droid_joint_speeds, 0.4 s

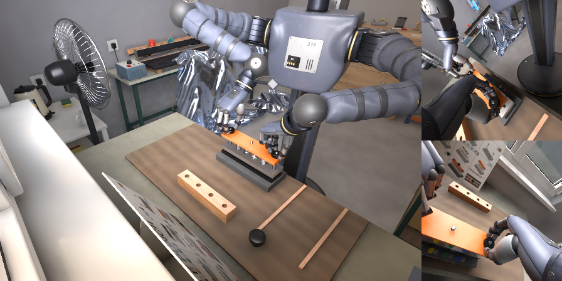R joints 110 27 -118 129 61 -85 127, 442 -100 134, 0 0 -100, 94 -35 0, 22, tips 15 28 124, 24 65 126, 6 65 125, -10 40 65, -21 39 58. L joints 91 35 -98 89 127 -72 -77, 480 85 134, 0 0 -100, 54 84 0, 22, tips 15 -28 124, 24 -65 126, 6 -66 125, -10 -40 65, -21 -39 58. Torso joints 647. Base. Camera 1083 280 596, -67 -48 -57, -58 81 -1

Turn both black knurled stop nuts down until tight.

[-0.02, -0.09, 0.05, -0.08, 0.15, -0.15, 0.22, 0.93, -0.001, 0.003, -0.001, 0.001, -0.001, 0.000, -0.001, -0.003, -0.001, 0.000, 0.000, -0.006, 0.002, 0.003, -0.006, -0.02, -0.08, 0.04, -0.10, 0.03, -0.19, -0.23, 0.93, 0.002, -0.003, -0.002, 0.000, 0.000, 0.000, 0.000, 0.003, -0.001, 0.000, 0.000, -0.006, -0.001, 0.000, -0.006, -0.005, 0.000, 0.000, 0.000]
